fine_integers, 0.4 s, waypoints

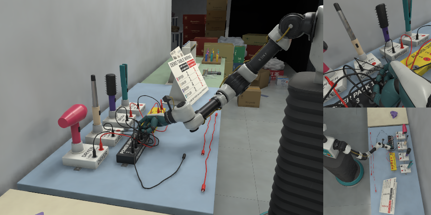R 423 -683 856, 72 -35 -60, -42 -91 2, 1, tips 18 34 106, 20 56 108, 6 45 62, -10 43 55, -22 42 51. Base. Camera 1298 6 1379, -79 -51 -34, -55 84 0
42263,-68310,85617,25751,-5564,12883,120,1792,3448,10611,1954,5646,10780,611,4489,6222,-1041,4346,5540,-2192,4164,5091,0,0,0

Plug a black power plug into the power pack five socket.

42192,-68306,84854,25746,-5591,12887,0,1881,4570,10079,2099,4539,10165,611,4493,6216,-1064,4376,5491,-2114,4083,5089,7,12,2
